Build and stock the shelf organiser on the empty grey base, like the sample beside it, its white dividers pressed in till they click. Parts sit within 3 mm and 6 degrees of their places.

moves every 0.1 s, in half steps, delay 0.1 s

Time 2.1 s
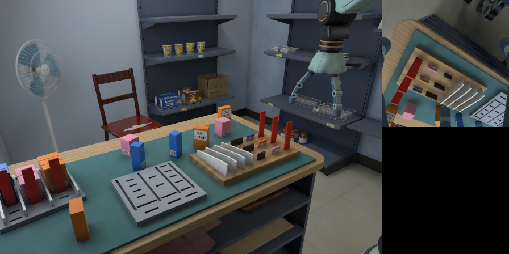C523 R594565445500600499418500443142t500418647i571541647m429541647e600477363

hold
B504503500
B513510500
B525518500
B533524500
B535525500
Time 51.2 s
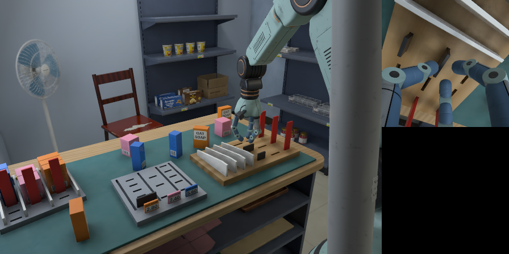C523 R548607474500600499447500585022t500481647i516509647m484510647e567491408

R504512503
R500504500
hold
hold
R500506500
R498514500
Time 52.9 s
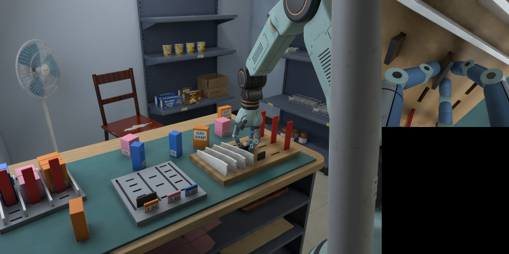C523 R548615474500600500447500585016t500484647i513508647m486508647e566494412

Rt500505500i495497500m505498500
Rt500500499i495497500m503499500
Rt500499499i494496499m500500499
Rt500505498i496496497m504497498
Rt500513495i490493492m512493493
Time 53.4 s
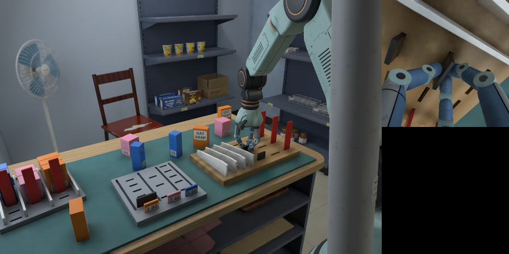C523 R548615474500600500447500585008t500486647i508505648m490506647e566494412

Rt500518492i484490488m518489489
R500496500t500519490i482488486m518488487
R500486500m516488488
R500468500t500517491i483487487
R498450500
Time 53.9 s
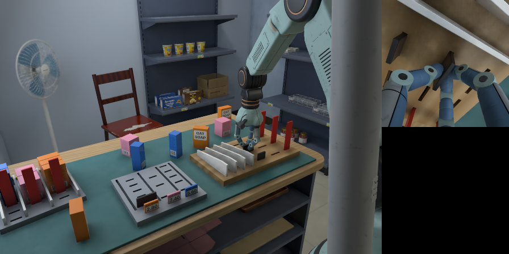C523 R548614474500600500447500585002t500489647i506505646m494505645e566493411

R493442493
R480444483500500502500
R462456468
R445474451497500504500
R430490439
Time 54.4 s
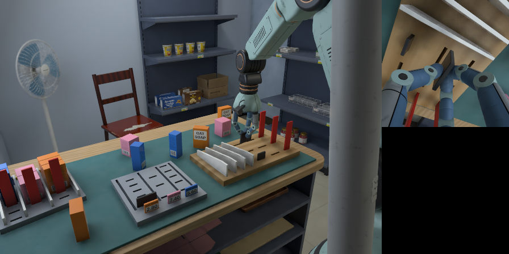C523 R544600470499600500447499585002t500489647i506505646m494505645e567488402

R423500432497500504500
R420502429497500506500
R420504429495500505500t500518490i484486488m515487488
R420504429495500505500
R420504429497500506500
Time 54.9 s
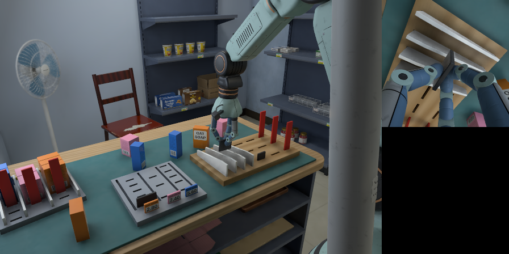C523 R523599452496600498448500585002t500489647i506505646m494505645e564485395

R419502431497500506500
R420502429495500505500
R419504431495500505500
R418504429497500506500
R421504432497500506500
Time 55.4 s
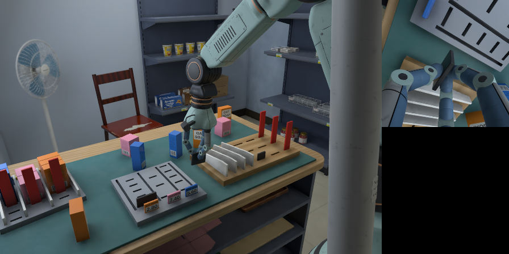C523 R498600431492600495448500585002t500489647i506505646m494505645e557486390

R425508434495500505500
R434516444i485486488m515486488
R452528458497500504500
R471534475
R489530490
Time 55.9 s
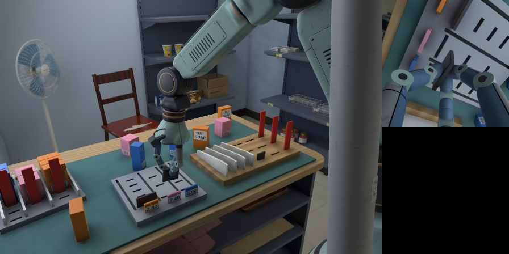C523 R482604417489599493448500585002t500488647i506505646m494505645e549488389

R498520498500500502500
hold
Ri486486488m514486488
hold
hold
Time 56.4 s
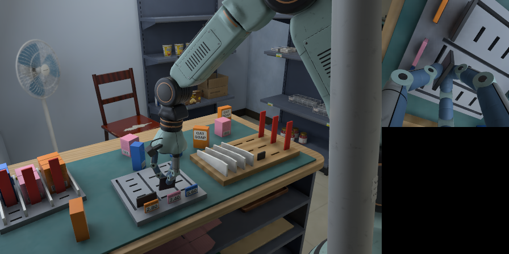C523 R481608415488599493448500585002t500488647i506504646m494505645e547490390

R500506498496500499500
R501512494492498497500
R503514494492498497500
R503514496494500497500t501519489i487486489m513486489
R502514498
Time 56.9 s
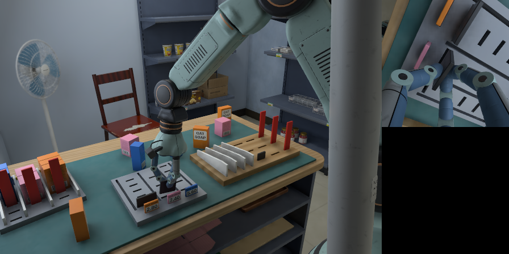C523 R481611414490599489447505585002t500488647i506504646m494505645e545491391

R500514500
R502510500
R504504503
R505500505
R505500505
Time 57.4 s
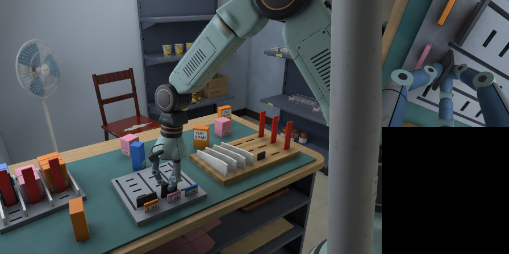C523 R482613414491599488447506585002t500488647i506504646m494504645e544492392

R500500500505500493500
R496502497508500485500t500517490i482488486m517489487
R495506495510500485500
R495506495508500487500
R496506497505500491500
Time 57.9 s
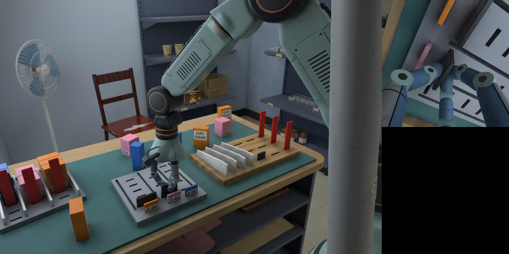C523 R481614414499600493448505585002t500488647i506505646m494505645e541493391

R496506499
R498508500
R498510500
hold
R500502500
